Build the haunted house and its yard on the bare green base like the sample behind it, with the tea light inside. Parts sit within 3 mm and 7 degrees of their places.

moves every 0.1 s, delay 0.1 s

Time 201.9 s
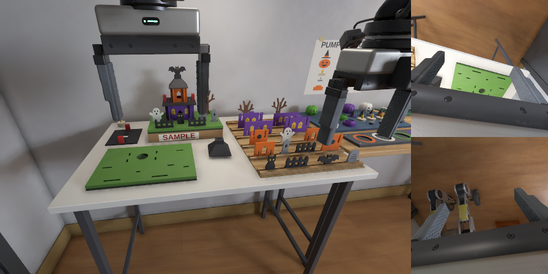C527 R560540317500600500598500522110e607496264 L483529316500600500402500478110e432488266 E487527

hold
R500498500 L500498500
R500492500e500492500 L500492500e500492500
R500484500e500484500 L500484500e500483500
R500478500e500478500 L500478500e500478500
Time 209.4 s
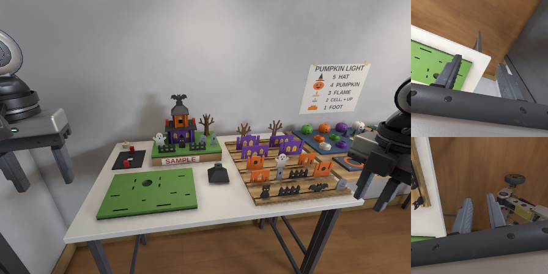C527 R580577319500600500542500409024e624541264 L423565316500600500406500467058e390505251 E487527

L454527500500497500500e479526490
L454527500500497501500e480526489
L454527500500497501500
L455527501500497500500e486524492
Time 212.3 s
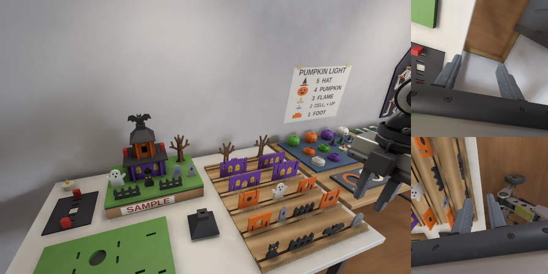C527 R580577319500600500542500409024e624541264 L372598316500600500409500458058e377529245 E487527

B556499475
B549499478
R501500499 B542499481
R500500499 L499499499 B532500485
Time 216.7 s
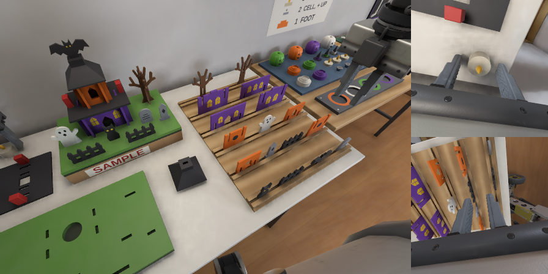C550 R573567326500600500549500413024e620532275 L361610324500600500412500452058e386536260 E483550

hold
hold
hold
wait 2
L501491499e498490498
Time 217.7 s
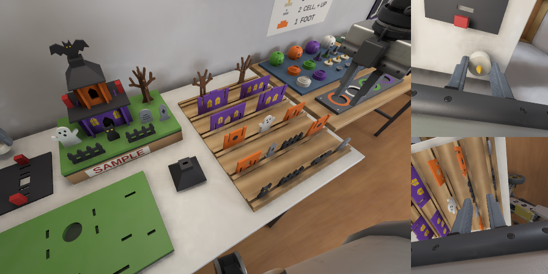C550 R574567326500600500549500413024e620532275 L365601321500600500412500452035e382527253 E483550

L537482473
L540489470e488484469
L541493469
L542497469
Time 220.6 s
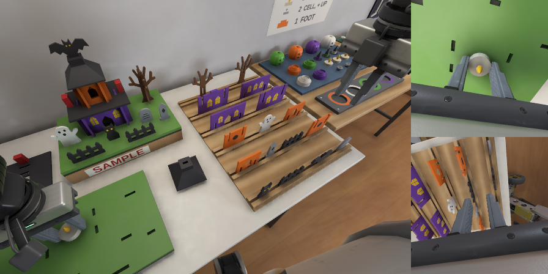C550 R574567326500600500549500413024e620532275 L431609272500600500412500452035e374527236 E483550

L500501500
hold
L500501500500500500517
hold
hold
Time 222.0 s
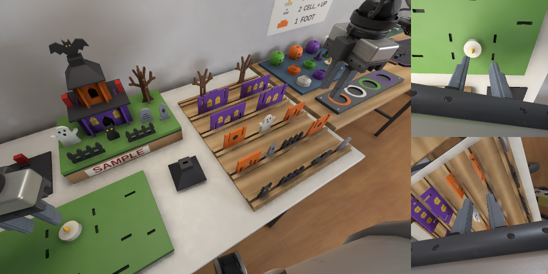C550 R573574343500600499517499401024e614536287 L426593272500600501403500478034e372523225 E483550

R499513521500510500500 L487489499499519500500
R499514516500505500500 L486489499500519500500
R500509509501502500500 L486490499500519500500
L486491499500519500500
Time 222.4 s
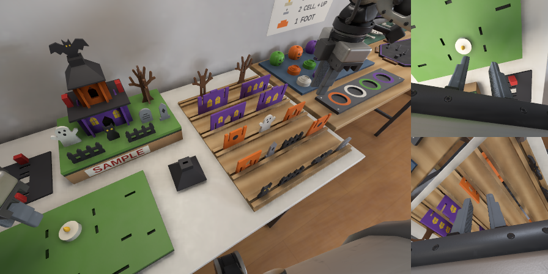C550 R572580350500600499504499400024e611538291 L421589272500600500400500502034e371524220 E483550

L486492499500520500500
L486493499500520501500e500500489
L485493499500519501500e500499488
L485493499500519500500
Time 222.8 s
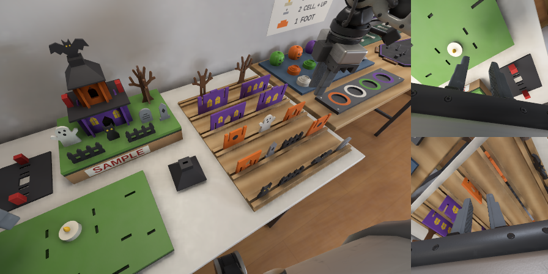C550 R572580351500600500504500400024e611538292 L414585271500600500406500535034e371525213 E483550

L485494498500519500500
L484494499500519500500
L484494499500519500500
L485494499500519501500
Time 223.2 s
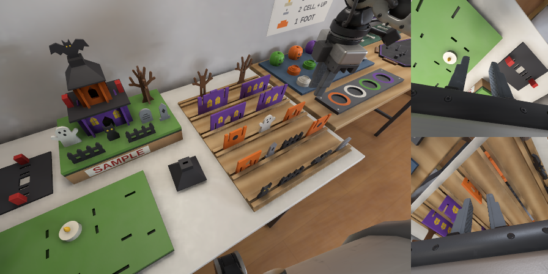C550 R572580351500600500504500400024e611538292 L407582271500600500420500560034e371527207 E483550

L485494499500519501500
L484494499500519500500
L484494498499519500500
L485494499500520500500
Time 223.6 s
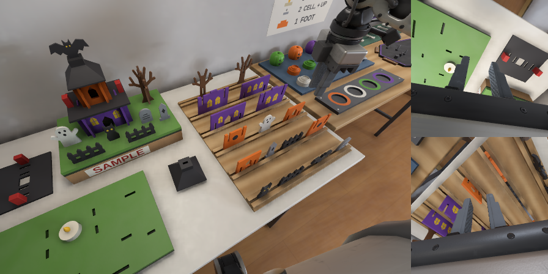C550 R572580351500600500504500400024e611538292 L400579270500600500440500580034e372529204 E483550

L485494499500520500500
L484495499500519501500
L484495499500519501500
L484494499500519500500
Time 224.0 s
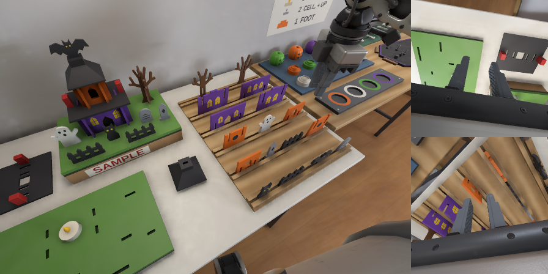C550 R572580351500600500504500400024e611538292 L395577270500600500462500592034e372530202 E483550

L484494498500519500500
L483494499500518500500
L481497499500513500500
L481500498500508500500
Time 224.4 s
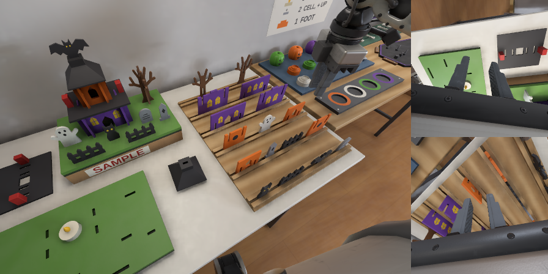C550 R572580351500600500504500400024e611538292 L386574269500600500492500600034e372531199 E483550

L488501499
L496500500500501501500
hold
hold
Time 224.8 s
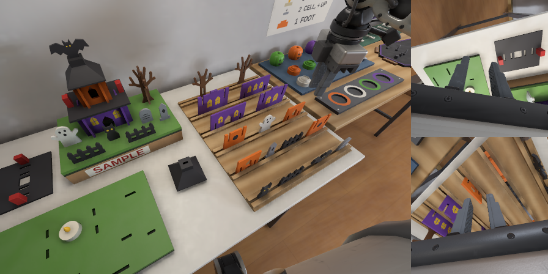C550 R572580351500600500504500400024e611538292 L382575269500600500497500600034e372531198 E483550

B500500501
B499500508
B499500521
R499500500 L499500499 B499500537
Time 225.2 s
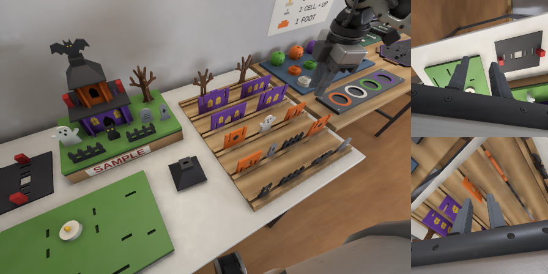C550 R572580351500600500504500400024e610538293 L382575269499600500497500600034e373531197 E483550

B498500551
R498500501 L499500499 B497500561
B497500568
L500500499 B497500571
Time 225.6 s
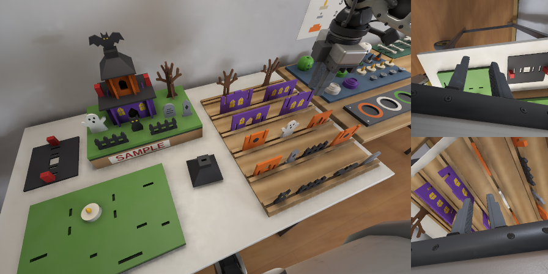C550 R572580351500600500504500400024e609538295 L382575269500600500496500600034e373532194 E483550

B497500571
B498499567
B498499560
B498500549
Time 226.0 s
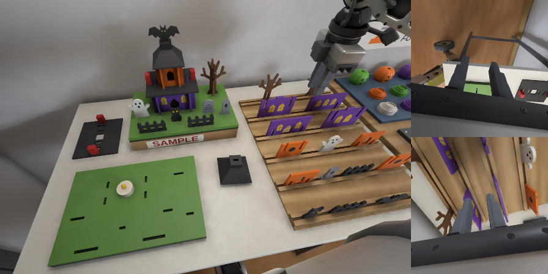C550 R572580351500600500504500400024e609538294 L382575268500600500497500600034e373532195 E483550

B499500536
R501500499 L500500501 B499500521
hold
R502500499 L501500501
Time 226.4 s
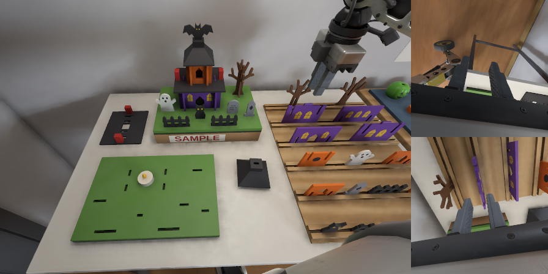C550 R572580351500600500504500400024e611538292 L382575269500600500497500600034e373532198 E483550

hold
hold
hold
R501507500
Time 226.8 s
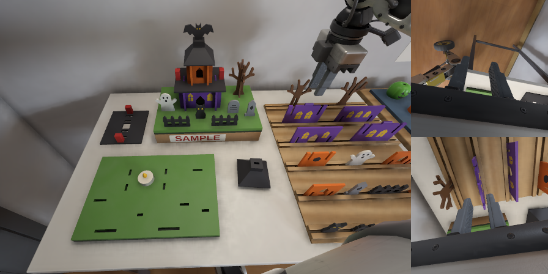C550 R572580351500600500504500400024e611538292 L382575269500600500497500600034e372532198 E483550

R501513500500501500500
R501515500
R501512499
R501508500
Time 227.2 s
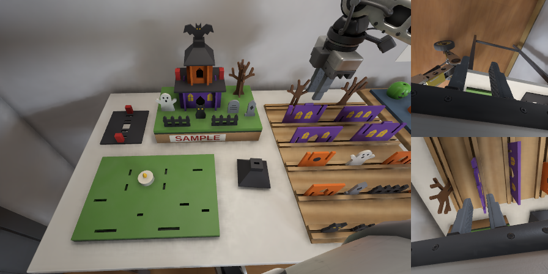C550 R573585351500600500503500400024e612539291 L382575269500600500497500600034e372532198 E483550

hold
R500500500
hold
R500501500
R500511500
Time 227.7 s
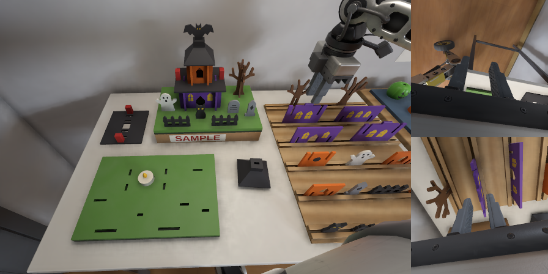C550 R573587351500600500503500400024e612539290 L382575269500600500497500600034e372532198 E483550

R500521500
R501525499
R500523499
R500515500
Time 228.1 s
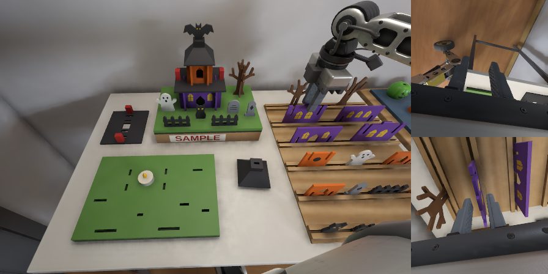C550 R573596351500600500503500400024e612541290 L382575269500600500497500600034e372532198 E483550

hold
hold
R500499500500500500476
hold
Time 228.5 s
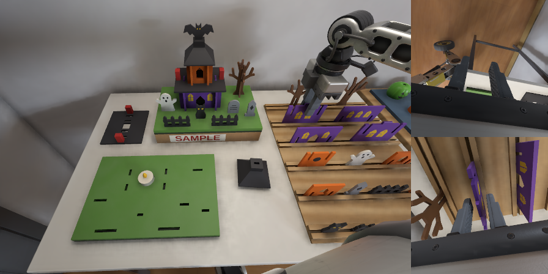C550 R573598351500600500503500400005e612541290 L382575269500600500497500600034e372532198 E483550

hold
hold
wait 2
R500491500
R498480499
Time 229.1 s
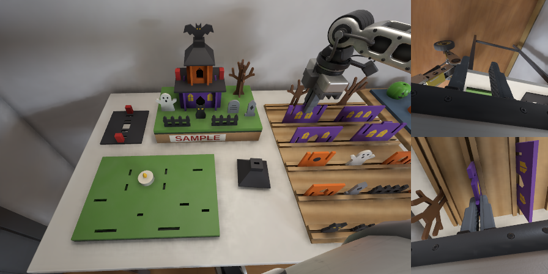C550 R573596351500600500503500400004e612541290 L382575269500600500497500600034e372532198 E483550

R492471497500499500500
R484468493500497500500
R473469489499493500500
R464474485499488500500
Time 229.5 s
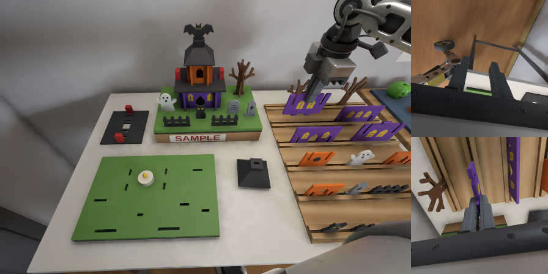C550 R566583348500600500508500400004e610539292 L382575269500600500497500600034e372532198 E483550

R458480483500484500500
R456485482500482500500
R455489481500481500500
R454492481500482500500e478499521
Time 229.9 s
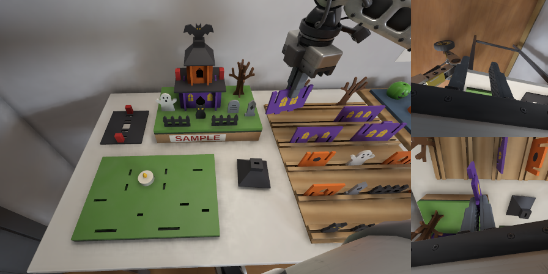C550 R548576340500600500534500406004e604540299 L382575269500600500497500600034e372532198 E483550

R454494481500482500500e475498522
R454495481499482500500e475495521
R454497481499482501500e471493521
R453498481500482501500e470488520
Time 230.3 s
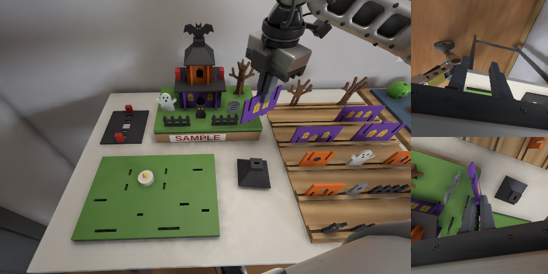C550 R527574332500600500558500418004e593538309 L382575269499600500497500600034e372532198 E483550

R453500481500482500500e466490520
R453499481500482500500e462493519
R454500481500482501500e462490517
R454500481500481501500e461490514
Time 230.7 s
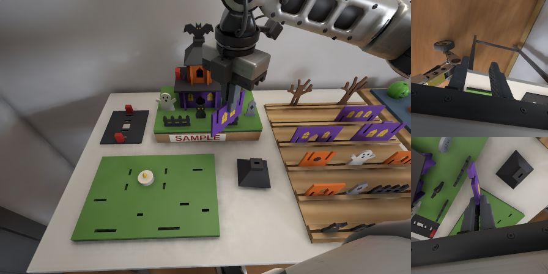C550 R507574324500600500578500437004e577533317 L382575269499600500497500600034e372532198 E483550

R454501481500481500500e457495512
R453502481500482500500e454499509
R454503481500482501500e454498506
R454503481500482501500e454499503
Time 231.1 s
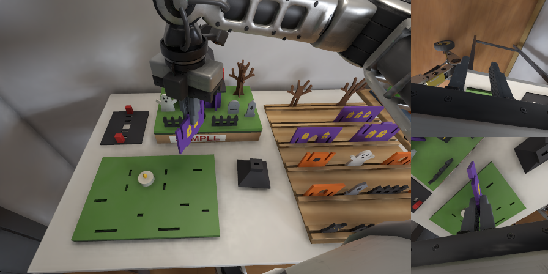C550 R487574316501600500592500461004e558531321 L382575269500600500497500600034e373532198 E483550

R454505481500482500500
R454509481500482500500
R455512482500482501500
R457515483500483501500
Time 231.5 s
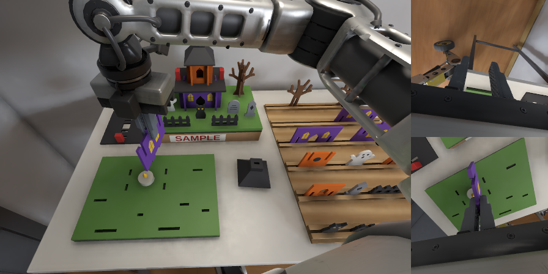C550 R469577308501600500599499484004e542532321 L382575269499600500497500600034e373532198 E483550

R461521484500486501500
R467526486500490500500
R479528491
R489526496
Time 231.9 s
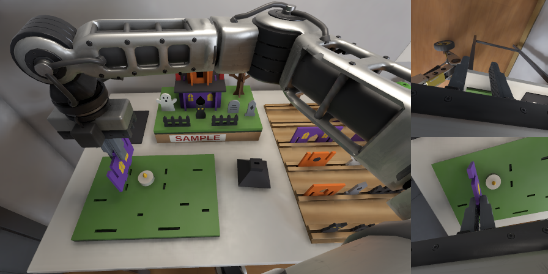C550 R453589302501600500600499503004e523537316 L382575269500600500497500600034e373532198 E483550

R496516499500500501500
hold
hold
hold
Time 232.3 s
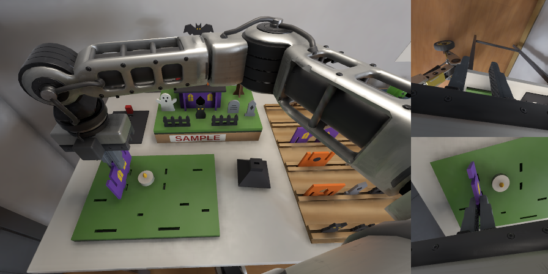C550 R452593302500600500600500503004e523539315 L382575269500600500497500600034e372532198 E483550

hold
R500502500
R500504500
R500506500
R500506500
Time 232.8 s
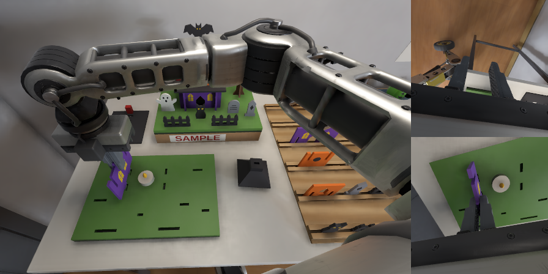C550 R452594301500600500600500503004e523540315 L382575269500600500497500600034e372532198 E483550

R500505500
R500505500
R500506500
hold
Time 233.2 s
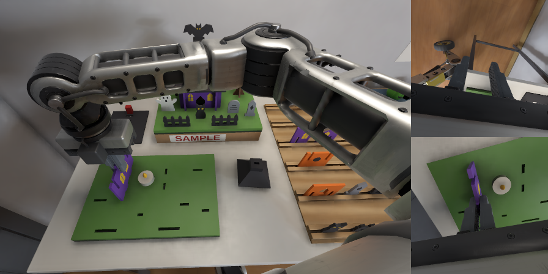C550 R452596302500600500600500503004e523541315 L382575269500600500497500600034e372532198 E483550

R500502500
hold
hold
R500500500500500500519
hold
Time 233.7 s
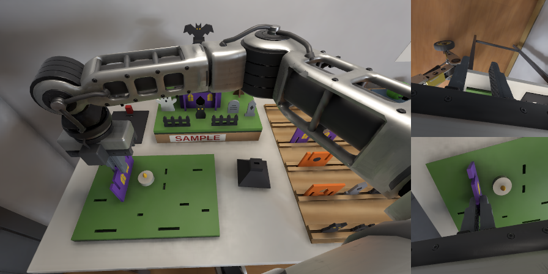C550 R452597302500600500600500503011e523541315 L382575269500600500497500600034e372532198 E483550

hold
hold
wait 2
R502486500
R505471501
